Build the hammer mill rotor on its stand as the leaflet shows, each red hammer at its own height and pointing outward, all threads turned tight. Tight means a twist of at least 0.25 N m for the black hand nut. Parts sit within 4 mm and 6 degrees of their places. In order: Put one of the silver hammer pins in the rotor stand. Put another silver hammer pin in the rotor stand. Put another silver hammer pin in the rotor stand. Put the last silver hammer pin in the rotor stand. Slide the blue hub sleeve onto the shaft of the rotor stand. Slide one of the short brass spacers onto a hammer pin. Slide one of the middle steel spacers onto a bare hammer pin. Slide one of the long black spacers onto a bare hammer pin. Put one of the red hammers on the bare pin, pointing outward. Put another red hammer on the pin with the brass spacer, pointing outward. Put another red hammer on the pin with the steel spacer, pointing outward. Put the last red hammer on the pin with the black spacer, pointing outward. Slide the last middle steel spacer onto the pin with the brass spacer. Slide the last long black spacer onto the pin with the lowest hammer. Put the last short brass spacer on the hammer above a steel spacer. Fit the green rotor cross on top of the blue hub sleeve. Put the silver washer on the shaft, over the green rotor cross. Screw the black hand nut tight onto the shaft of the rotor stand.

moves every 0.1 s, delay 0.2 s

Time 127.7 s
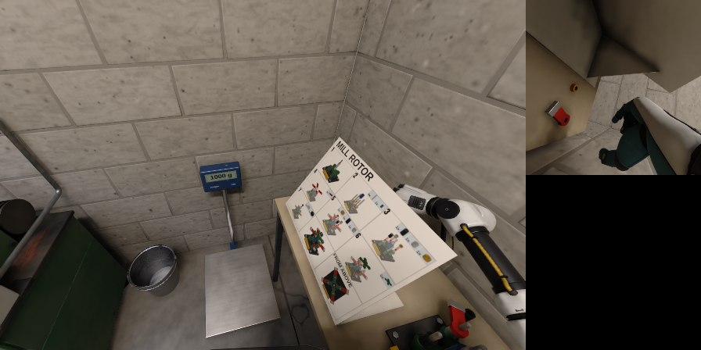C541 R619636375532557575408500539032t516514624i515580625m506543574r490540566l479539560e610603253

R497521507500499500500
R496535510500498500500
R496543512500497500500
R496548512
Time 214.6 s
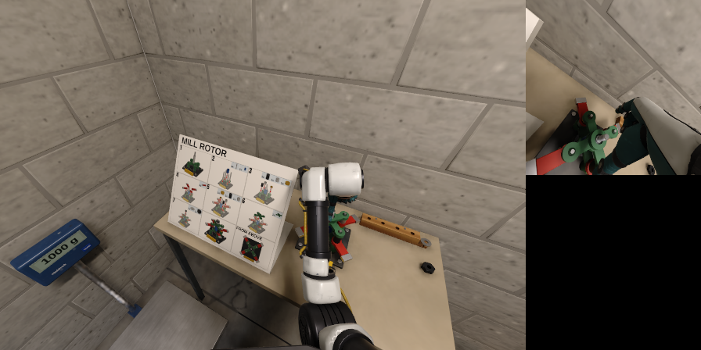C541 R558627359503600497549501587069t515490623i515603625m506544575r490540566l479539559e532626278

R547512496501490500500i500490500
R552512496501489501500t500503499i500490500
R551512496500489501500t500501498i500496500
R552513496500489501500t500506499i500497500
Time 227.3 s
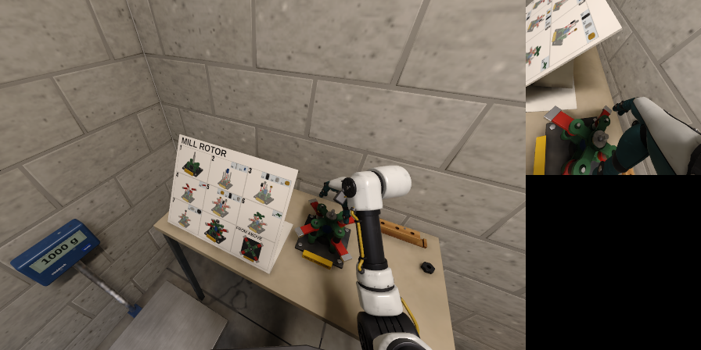C541 R557627359502600503463498593096t515488623i524606624m506606625r490540566l478539560e561627274

R545507493500487500500t500513500i500489500m500488500
R547510489500485500500t500505500i500496500m500489500
R548513487500483501500t500503500i500496500m500495500
R549517484499481501500i500496500m500495500
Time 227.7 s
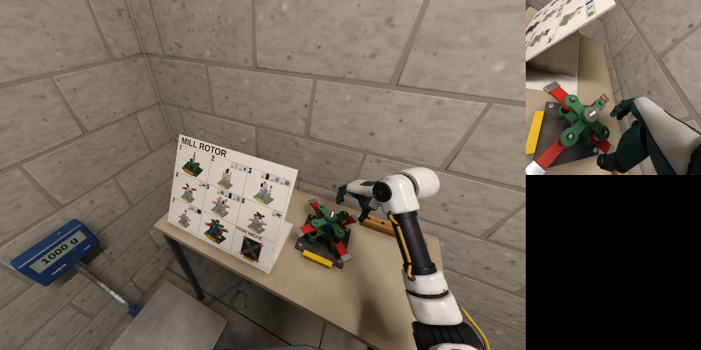C541 R573630357503600503449499586068t515507624i524589626m506591625r490540566l478539560e583621268

R549519483499481501500t500505500i500499500m501500500l501500499
R549523482499481500500t500501500i500498500m500498500l501500500
R548526482499482500500t500504500m500498500l500500499
R547528480499485500500t500499500m500498500l500500501
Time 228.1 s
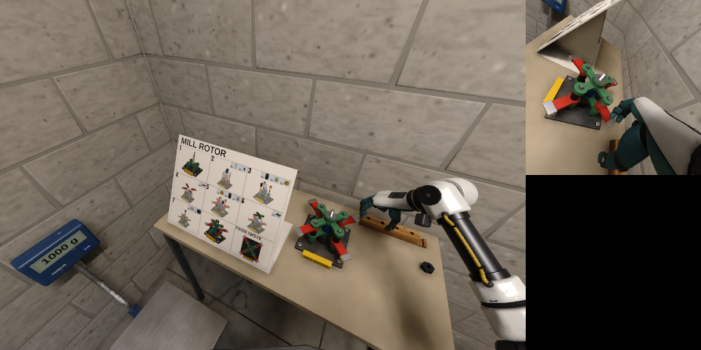C541 R593637351501600502429499570061t515510624i524585626m507586625r490540566l479539559e606606258

R546528478500487500500m500499500
R545527476500490500500t500498500
R545526475499492500500
R545526474499495500500
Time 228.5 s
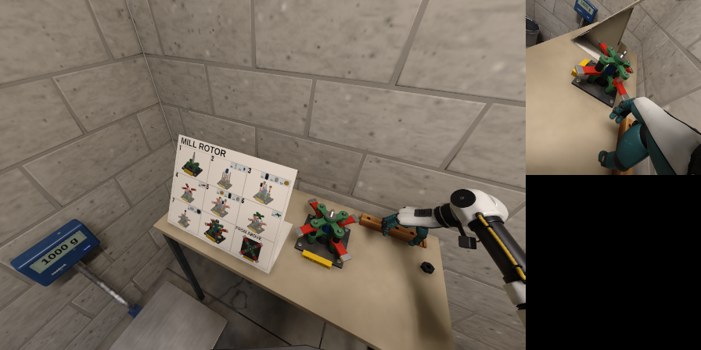C541 R612649343500600502416499554059t515510624i524584626m506584625r490540566l479539560e611599256

R542524475499496500500l500500499
R533518479
R523512485
R511506492
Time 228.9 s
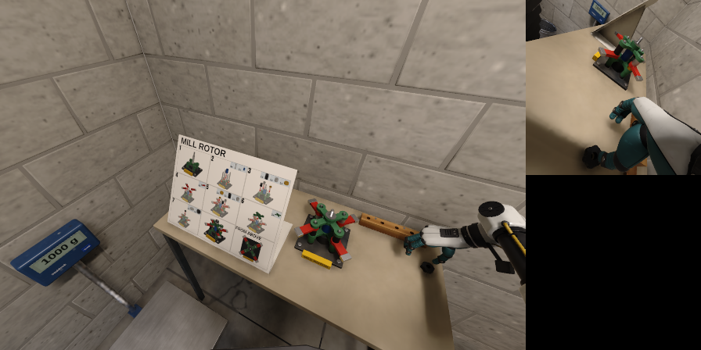C541 R630660333499600501412499548060t515510624i524584626m506584625r490540566l479539560e612597257

R503501496500499499500
hold
hold
hold
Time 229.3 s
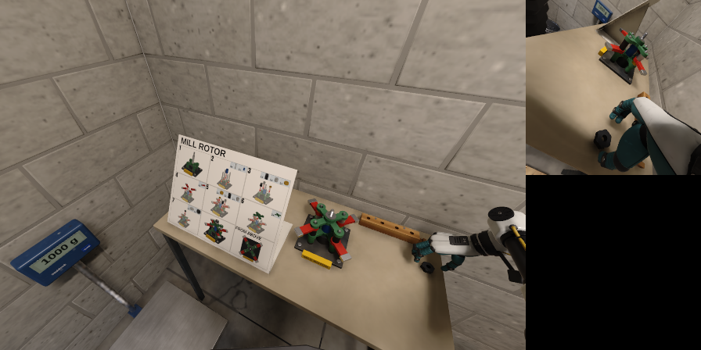C541 R635663331500600501412499547060t515510624i524584626m506584625r490540566l478539559e611597260

hold
R499506499t500506500i500495500m500494500
R499513499499501500500t500512500i500489500m500488500
R499516499i500488500m500488500
R499513500t500511500i500488500m500488500
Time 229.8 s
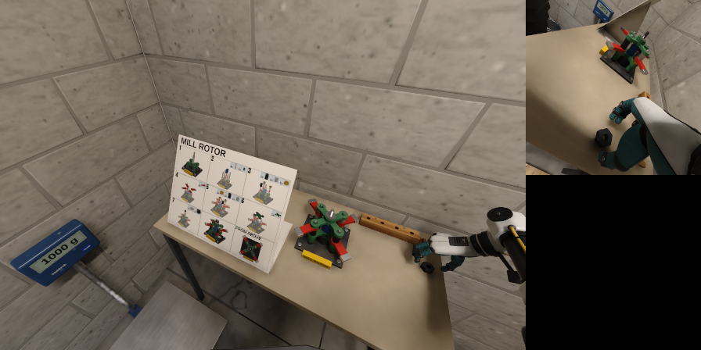C541 R635665331500600500412500547055t515512625i524582626m506581625r490540566l478539559e611597260

R498508499t500509500i500494500m500495500
Rt500503500i500494500m500495500
Rt500501499i500498499m500499499
Rt501505499i499496499m500496499r500500498l501500498
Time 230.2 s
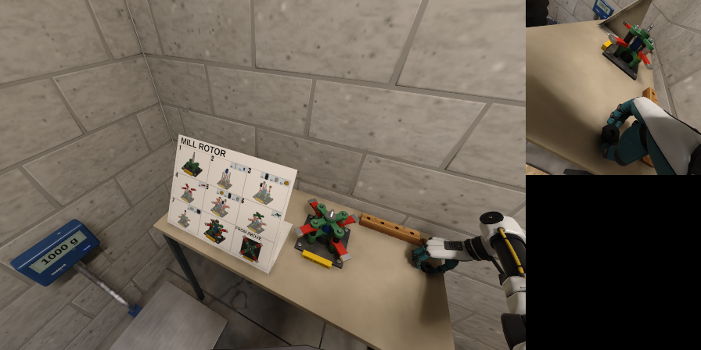C541 R636670330500600500412500548032t515523625i524570626m506570626r490540566l478539559e608600265

Rt501508498r500500497
Rt501509498i499495499m500495499l501501497
Rt501509498r500500497
Rr500500497l501500498
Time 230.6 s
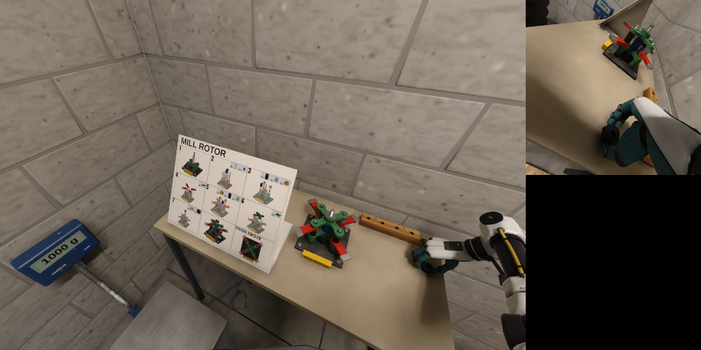C541 R636670330500600500412500548031t515523624i524569625m506569625r490540564l479539558e608600265

Rl500500498
Rr500500497l500500498
hold
Rr500501497l500501498
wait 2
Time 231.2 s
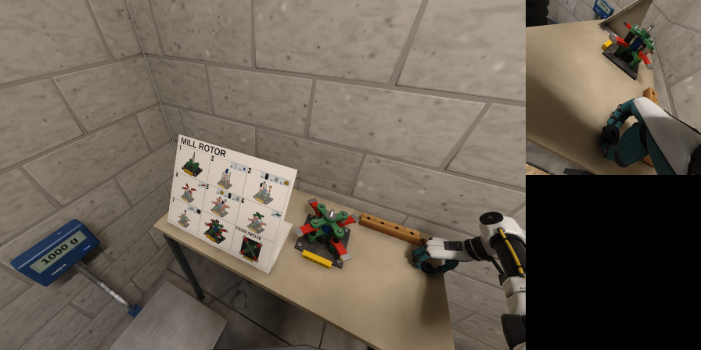C541 R636670330500600500412500548030t515523624i524568625m506568625r490540559l479540554e608600265

R498487499r500501498l500501498
R496477499501498499500
R488467501501490499500
R478464504500482500500t500509498r499502499
R471466507500476500500
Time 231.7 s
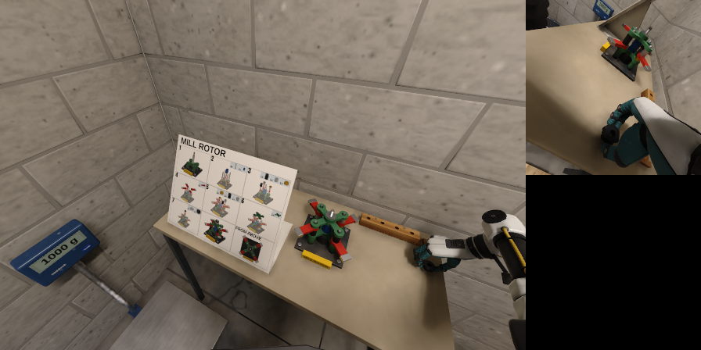C541 R635666330500600500412500547030t515523624i524568625m506568625r490541556l478542551e610599262

R470471508500475500500
R474479506499479500500
R482485504499485500500
R490492501500492500500
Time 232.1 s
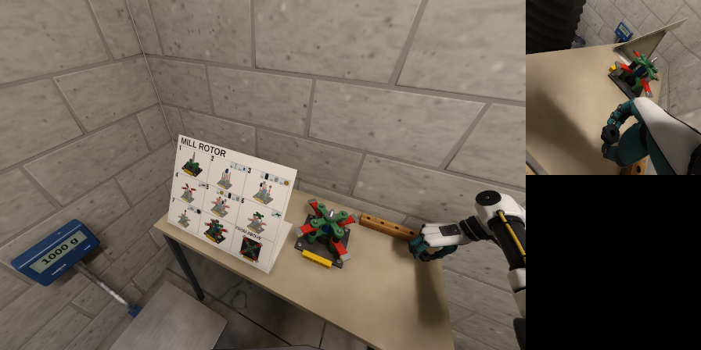C541 R626654333501600501402501519030t515523624i524568625m506568625r490543556l478542551e609598264

R496496499
hold
hold
hold
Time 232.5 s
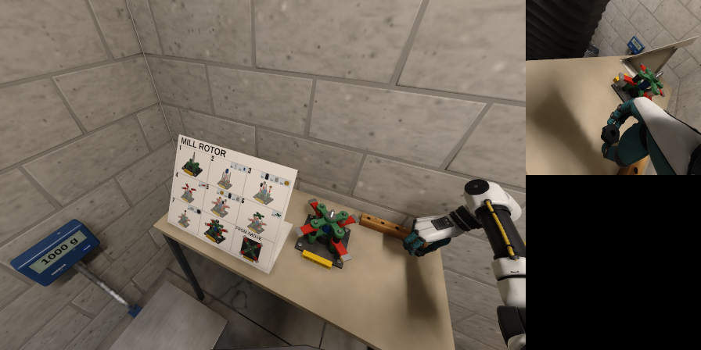C541 R621650334501600501400501505030t515523624i524568625m506568625r490543556l478542551e607599267

B500500505
B500500519
B500500537
R498498500 B500500549
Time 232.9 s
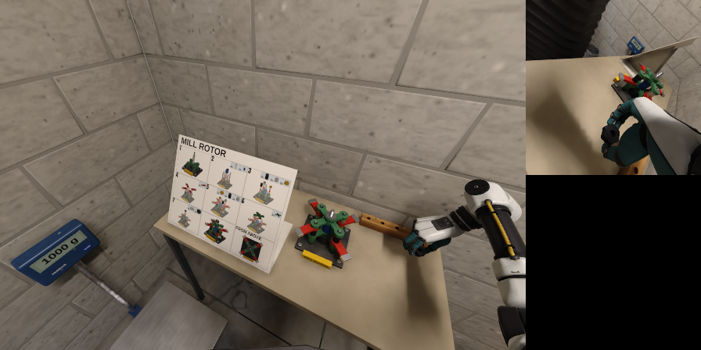C541 R621650334501600501400501506030t515523624i524568625m506568625r490543556l478542551e607599267

B500500550
B500500540
B500500523
hold
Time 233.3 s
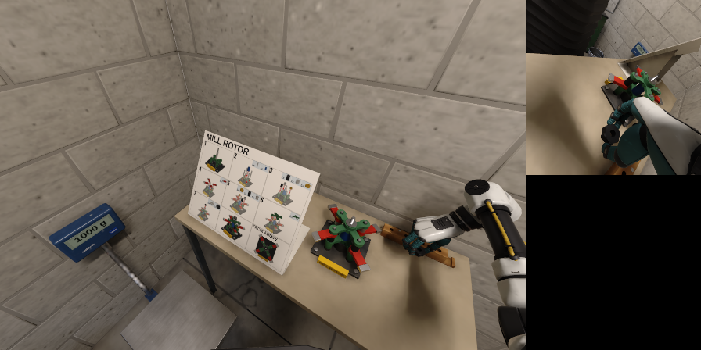C541 R621650334501600500400501506030t515523624i524568625m506568625r490543556l478542551e607599267

hold
hold
hold
hold
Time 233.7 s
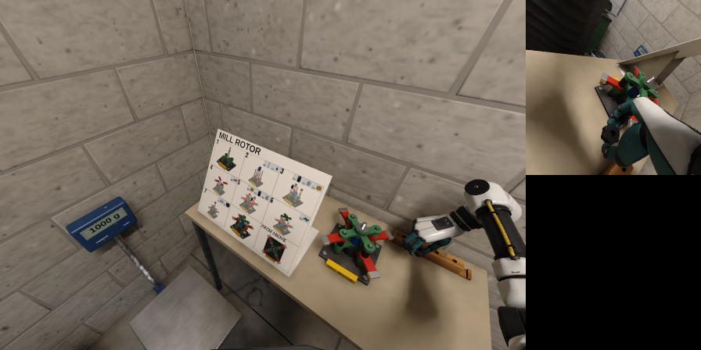C541 R621650334501600500400501506030t515523624i524568625m506568625r490543556l478542551e607599267

R490490502500502500500
R481481505500503500500
R471471507500505500500
R463466509500506500500
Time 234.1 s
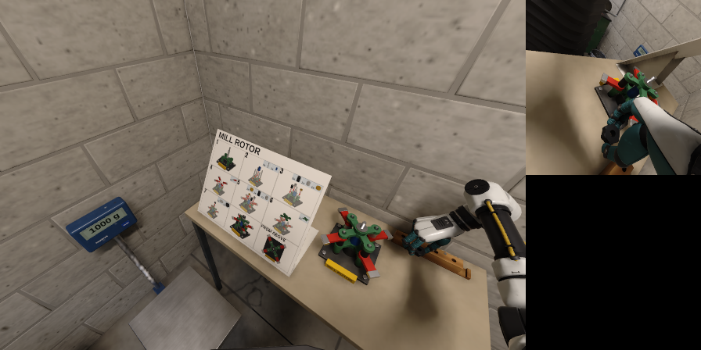C541 R620649335501600500400501506030t515523624i524568625m506568625r490543556l478542551e608599266

R459463510500507500500
R458463511500508500500
R457465512500508500500
R455468513500508501500
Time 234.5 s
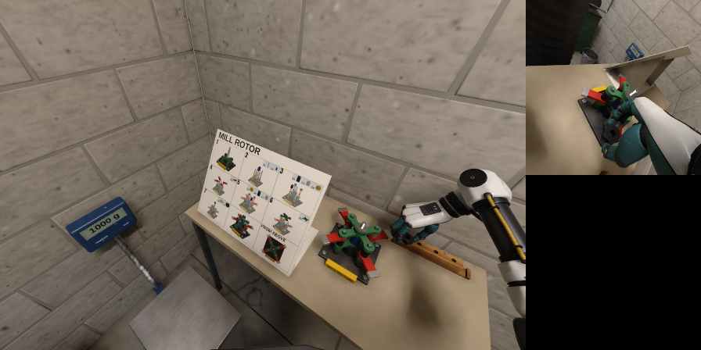C541 R607637339501600500401501514030t515523624i524568625m506568625r490543556l478542551e610598263

R453476514500508501500
R454483513500508501500
R461492510500506500500
R473499507500504500500
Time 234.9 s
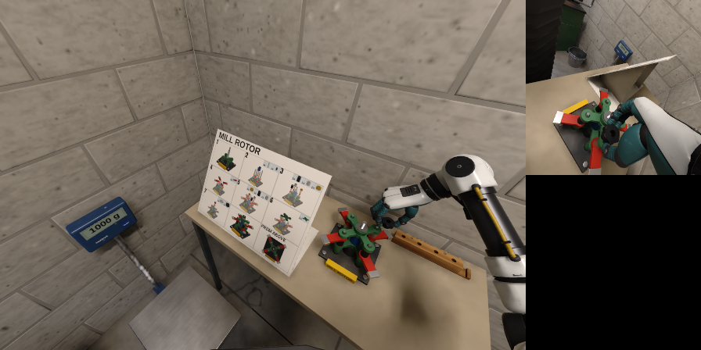C541 R589625344501600500403501525030t515523624i524568625m506568625r490543556l478542551e607600266

R486501503
R495500500500501500500
R499499499
hold
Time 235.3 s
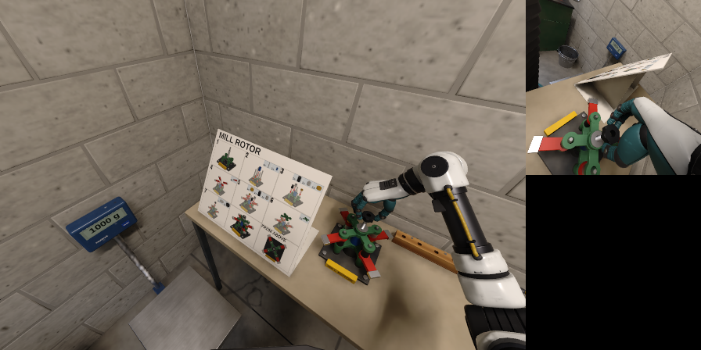C541 R578624347501600500405501531030t515523624i524568625m506568625r490543556l478542551e600606270

hold
hold
Rt501508499m500495498
R499499500
hold
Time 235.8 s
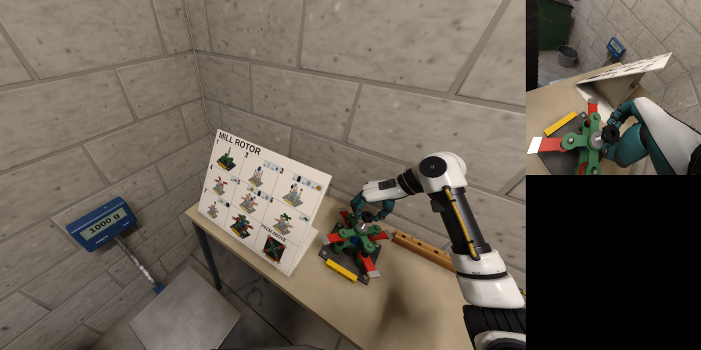C541 R578624347501600500405501532030t515523624i524568625m506568625r490543556l478542551e600606270

hold
hold
R499500498
R499502497
R499504498
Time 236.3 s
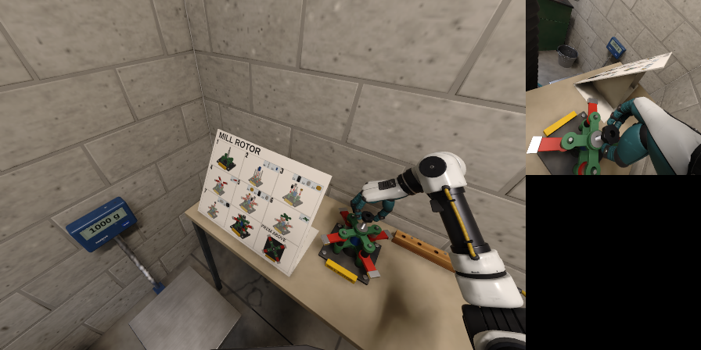C541 R578624347501600500405501532030t515522624i524568625m506568625r490543556l478542551e600607270

R499504499
R499504499
R499504499
R499505499
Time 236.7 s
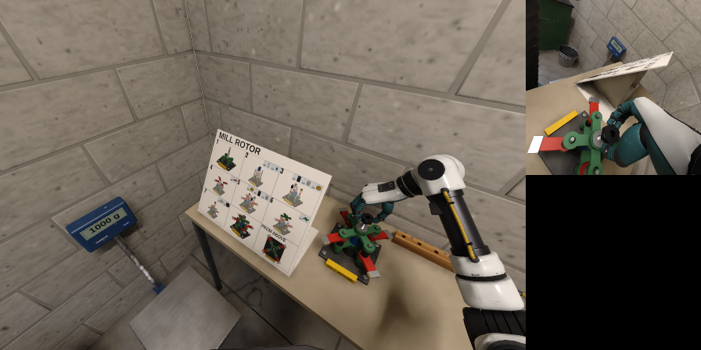C541 R578626347501600500405501532030t515522624i524568625m506568625r490543556l478542551e600607269

R499507499
R499506499
R499505499
R499504499
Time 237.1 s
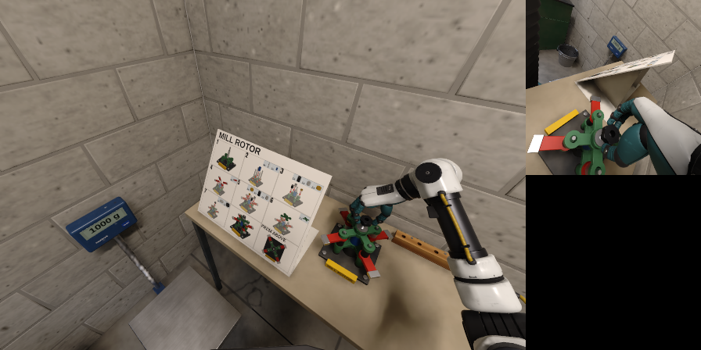C541 R578629347501600500405501532030t515522624i524568625m506568625r490543556l478542551e599608268

R499505499
hold
hold
hold
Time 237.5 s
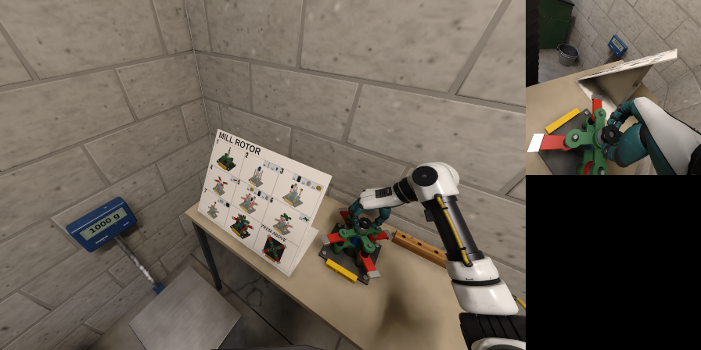C541 R578631347501600500405501532030t515522624i524568625m506568625r490543556l478542551e598609268

R499500499499519500500t502514497i500494499m499494498
R499501499499539500500t502518496i499492499m499492498
R499501498500549500500
R499500498500550500500i499492498
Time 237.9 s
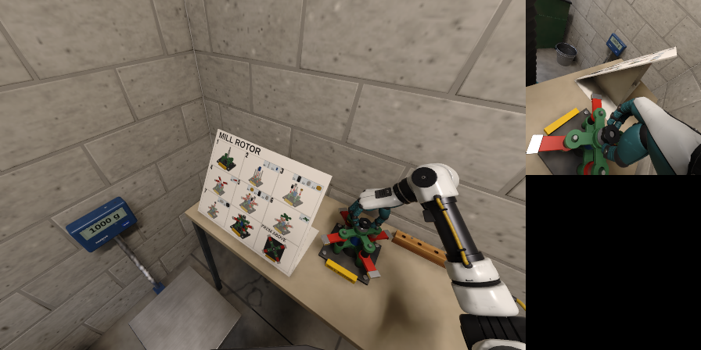C541 R578632347501600499408501539030t515522624i524568625m506567625r490543556l478542551e600609266

R499501499500550500500m500491497
R498501500500551499500
R498501500500551499500
R499500500500551499500
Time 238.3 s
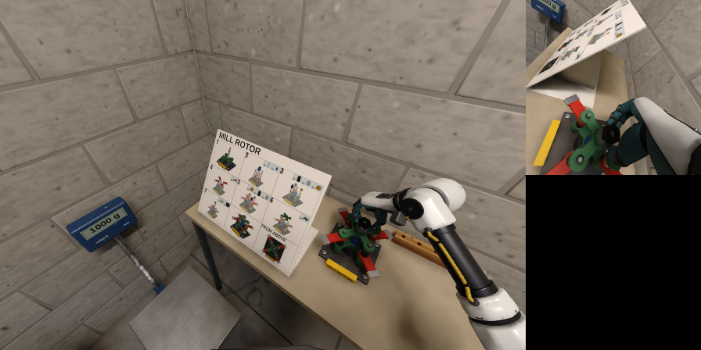C541 R578632347500600498453501588029t513524624i524568626m505568625r490543556l478542551e602612254

R499500500500551500500
R498501499500548500500
R498500499499532499500t504517496
R498500499
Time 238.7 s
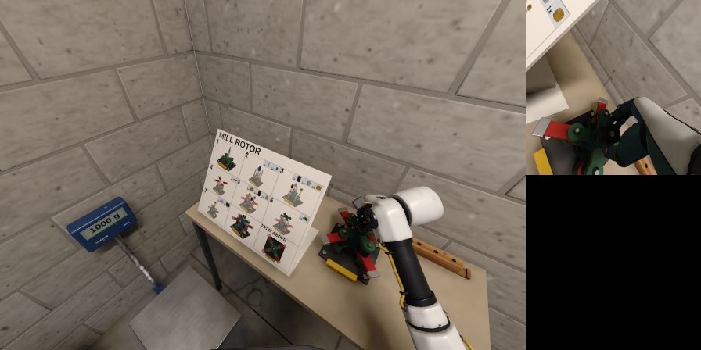C541 R579632347499600499521501598029t514524624i524567625m506567625r490543556l478542551e578628258

hold
R498500499500501500500
R498500499
hold
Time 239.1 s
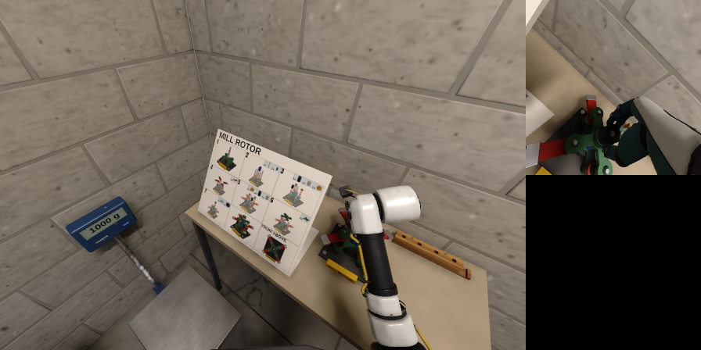C541 R579632347499600499547501588029t514524624i524568625m506568625r490543556l478542551e565631262

hold
R499500510500497500500t502509498i499495499m500495499
R499499520500494499500t501500500i500499500m500499500
R497498521501492499500t501500500i500504501m500504501
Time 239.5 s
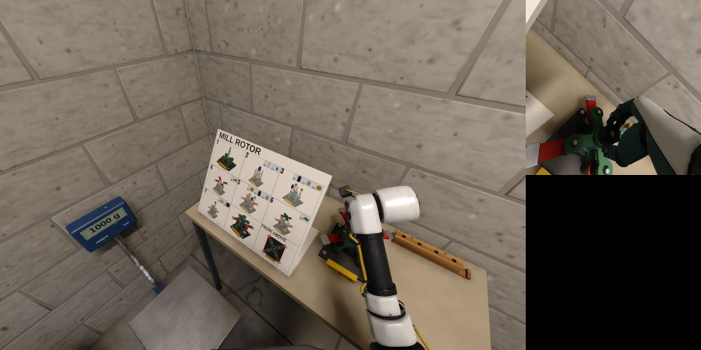C541 R579632347499600499548501588029t514523624i524567625m506567625r490543556l478542551e564631262

R495499518501492500500t502503500i501508501m500508501
R496500515501492500500t501502499i500513500m500513500r500499502l500499501
R498500513501493500500t500502499i500513500m500513500r501496503l501497503
R499499511501493500500r500499505l501498505
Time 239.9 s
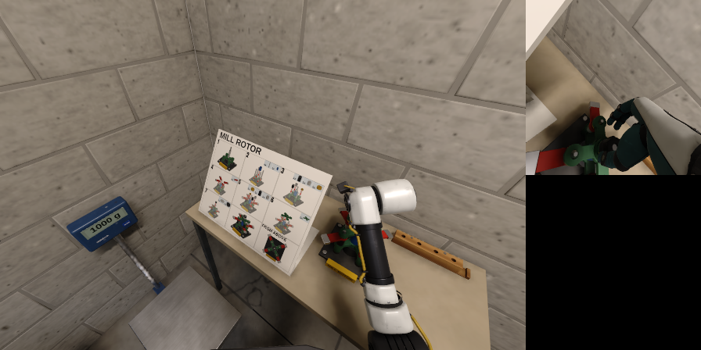C541 R578632354500600499538501592046t516509625i524570626m506570625r490543556l478542551e565630267

R500498509501492500500t497506499m501504500r500499504
R501498508501492499500t496508500r500501505l500500502
R503497507501492499500t494509500r500499505l500500502
R505498506500492500500t493508500
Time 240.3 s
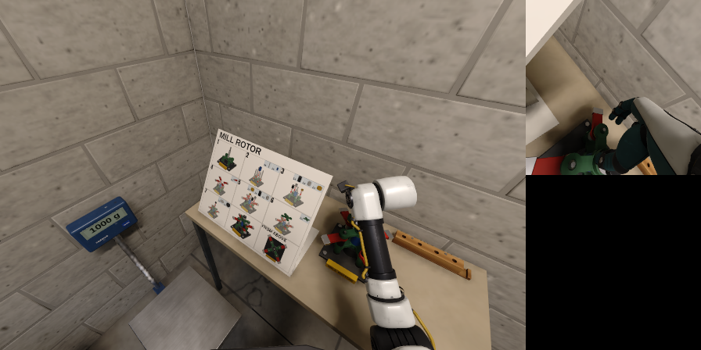C541 R577632357499600499529501596060t520506624i524582626m506582625r490541561l479539556e566629268

R506498504500492500500t492506499r500500502
R507498502500492499500t490504499r500500501l500500502
R507498500500492499500t489500499
R507499497500491500500t489496500i499500500
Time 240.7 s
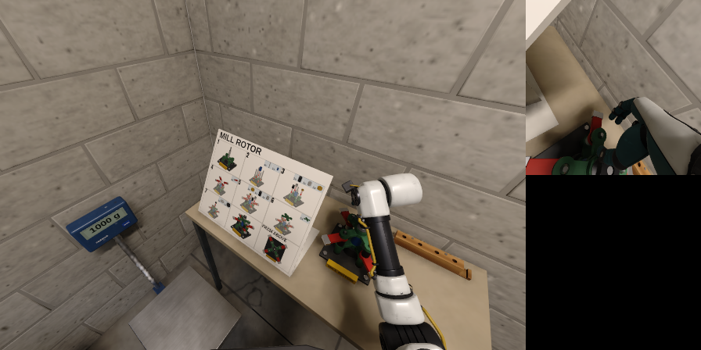C541 R579632360499600499519501598050t520517624i524582626m507581625r490540565l478539557e570627269

R506499495500491500500t491492500l501500501
R505499493501492500500t493489501
R503499492501492500500t497486501
R501500491500492500500t500485501
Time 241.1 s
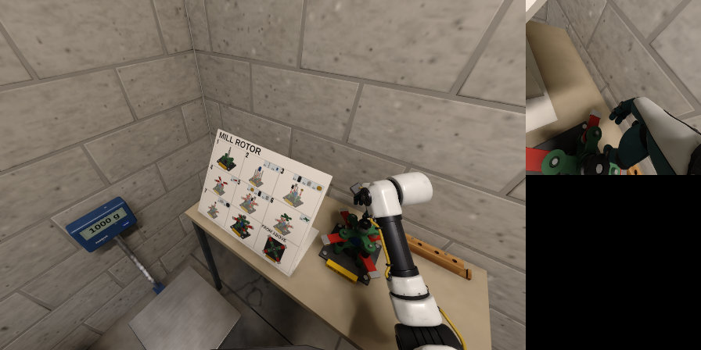C541 R581632359500600499508501600045t510522623i523582626m507581625r490540566l479539559e576625268

R499500491500492500500t503486501
R497499491500492500500t506488500
R496498490500493500500t508491500
R494498490500493500500t510494500
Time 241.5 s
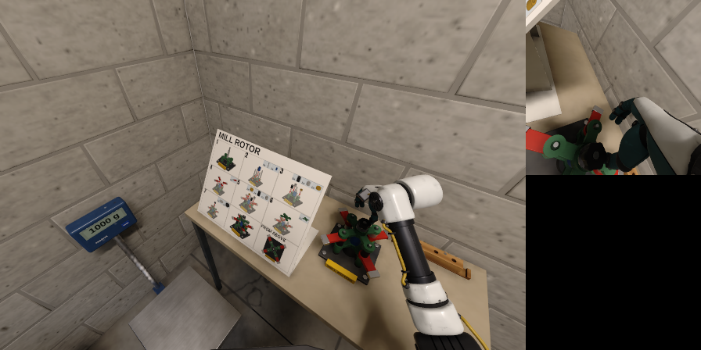C541 R582632357500600499497501600056t506510624i523582626m507581625r490540566l479539559e583623264

R492498491501493501500t510497500
R491498492501492501500t510500501
R490498493500492500500t509503501
R489498494500493500500t508506501
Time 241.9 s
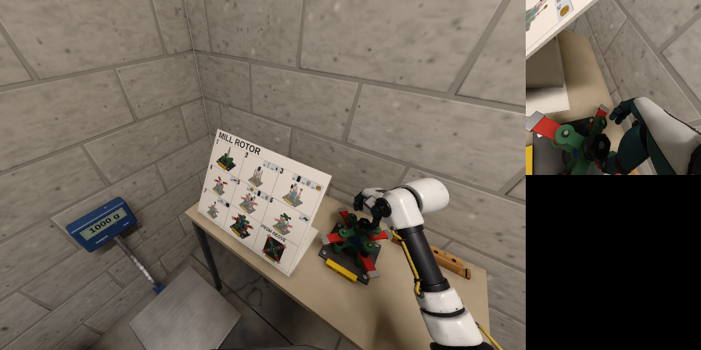C541 R580632354500600500487500599064t512503624i523582626m507581625r490540566l479539559e588622260

R489498496500493500500t505508500
R489498498500493500500t502508500
R488498500500493500500t501509500
R488498501500493500500t499509500
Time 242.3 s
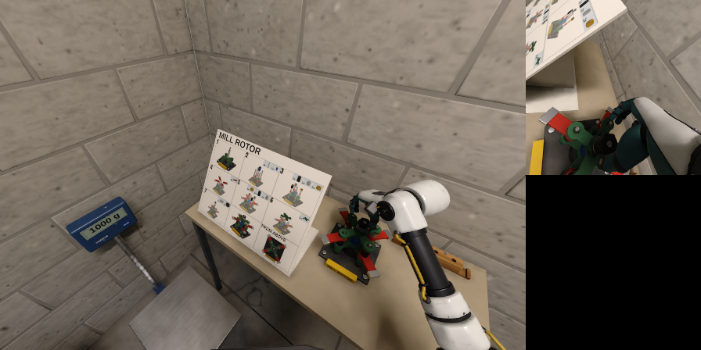C541 R577632352500600499476501597062t519505624i523582626m507581625r490540566l479539559e589621259

R489499503500492500500t498509500
R489499504500492500500t498509500
R490499506500493500500t497509500
R492498507500493500500t497509500
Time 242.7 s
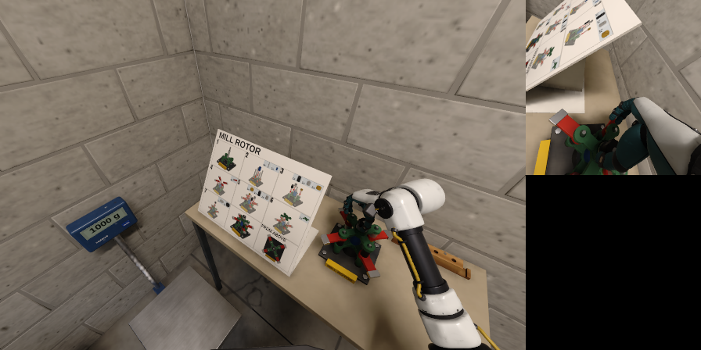C541 R573632352500600499466501594059t519508624i523582626m507581625r490540566l479539559e587622260

R494498508501492500500t496509500
R496499508501492500500t495507500
R498499508500492500500t494505499
R500499508500493500500t493503499
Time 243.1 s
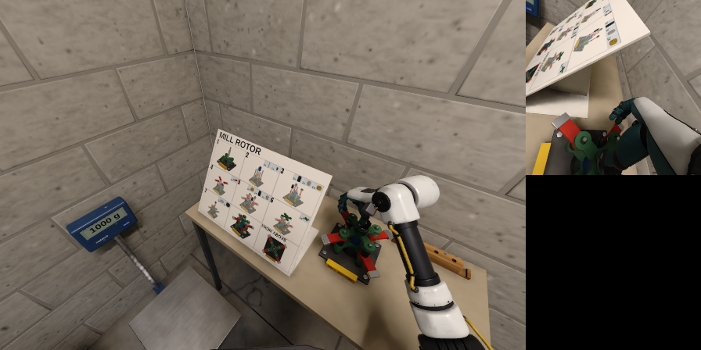C541 R570632354500600500457500590053t520514625i523582626m507581625r490540566l479539559e585623264

R502499507500492500500t492500499
R504499506500492500500t491497500
R505499505500492500500t491494500
R507500503500492499500t492491500
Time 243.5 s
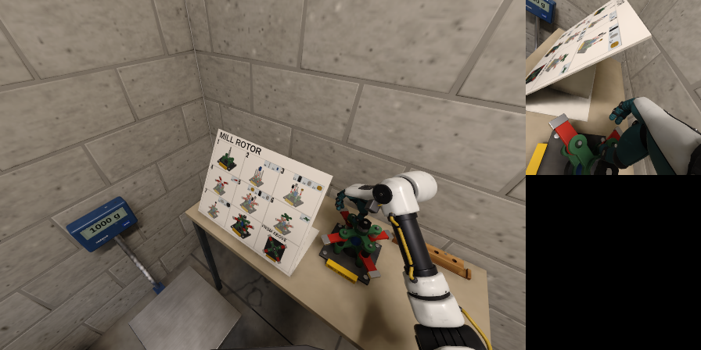C541 R570632357499600500448500585047t518520624i523582626m507581625r490540566l479539559e584621267

R507500501500492499500t494489500
R507500498500493500500t496487500
R508500496500493500500t498486500
R508500494500493500500t500485500
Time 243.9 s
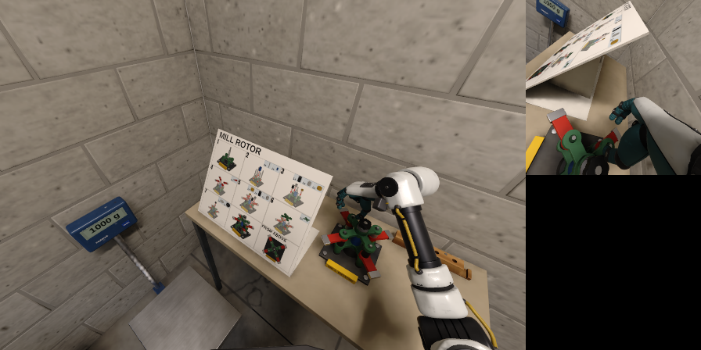C541 R572632358500600500439500579047t511520624i523582626m507581625r490540566l479539559e586619269

R506500493500493500500t503485500
R503499494500495500500t506487500
R501499496t508491500
Rt509494501
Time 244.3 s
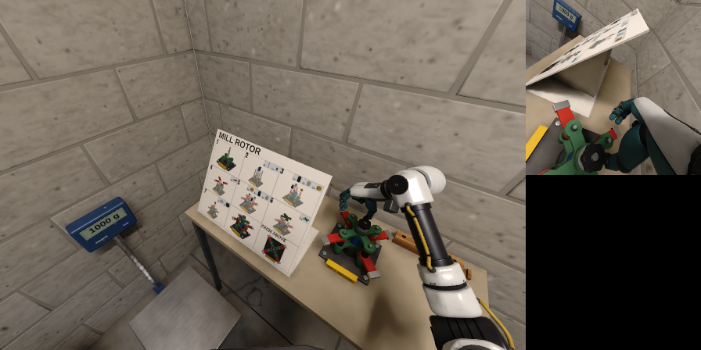C541 R574632357500600500431500573058t507509623i523582626m507581625r490540566l479539559e589616269

Rt510497501
Rt511499501
Rt512502501
Rt512503501
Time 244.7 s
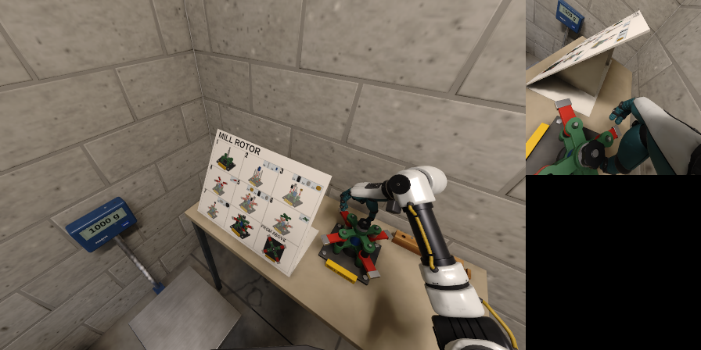C541 R574633357500600500430500572063t509504624i523582626m507581625r490540566l479539559e590616269

Rt513505501
Rt513506500
Rt514506500
Rt514507500
R496499496t515508500
R497499493500498500500
R498499491500496500500t515509500
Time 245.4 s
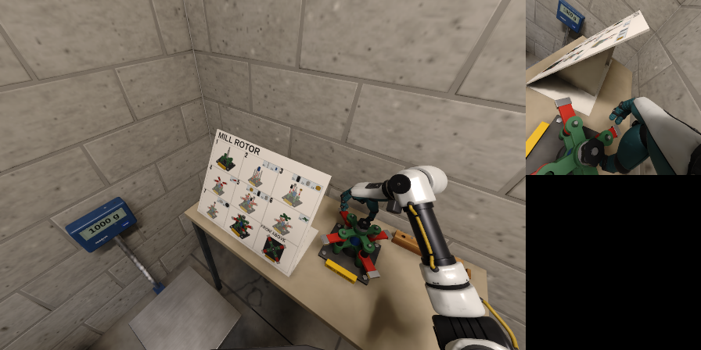C541 R574633357500600500430500571060t512506624i523582626m507581625r490540566l479539559e590616269

R498499489499495501500t516508500
R497499487499494501500t516506500
R495499485499494501500t517504500
R493499485500494501500t518504500
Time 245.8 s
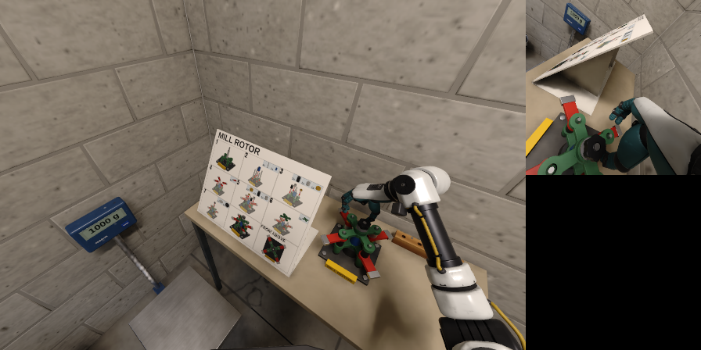C541 R575633355500600500426500567054t512512624i523582626m507581625r490540566l479539559e592614267

R491499486500494501500t519506500
R489499489500494500500t515511500
R489499492500493500500t508513500
R491499494500493500500t500510500
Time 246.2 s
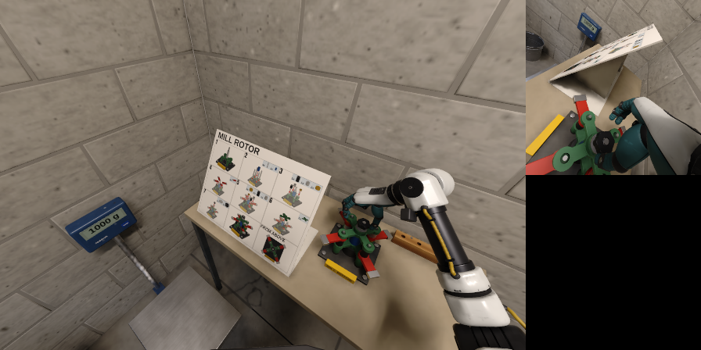C541 R574633350500600500419500559061t523506624i523582626m507581625r490540566l479539559e596613265

R492499495499493500500t497505500
R492499496499493500500t494502500
R491499496500493500500t493499500
R490499498500493500500t492498500
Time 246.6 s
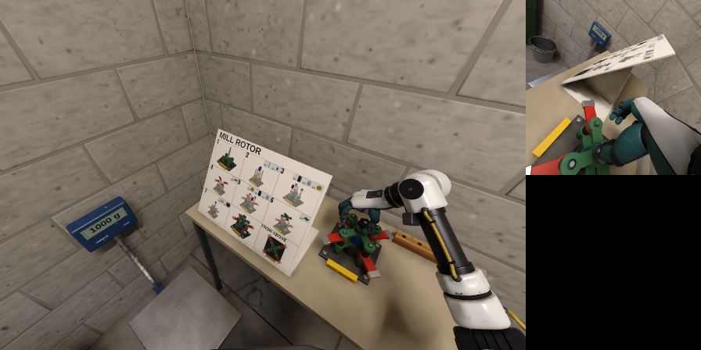C541 R572633348500600500414500551049t529517624i523582626m507581625r490540566l479539559e596614264

R490498499500493500500t492497500
R490498502500492500500t493497500
R492499503500492500500t492497500
R493499505500493500500t492498499
